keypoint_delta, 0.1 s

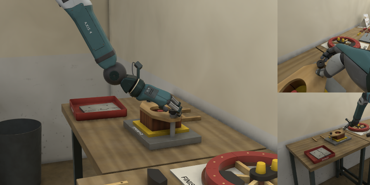R 111 386 1280, 48 71 51, 74 0 -68, 38, tips 15 20 124, 24 73 126, 6 74 125. Base. Camera 1361, 0 24 97, 100 0 0

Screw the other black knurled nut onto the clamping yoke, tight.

R515487507464524485479523488t500500500i500500500m500501500 B500500500
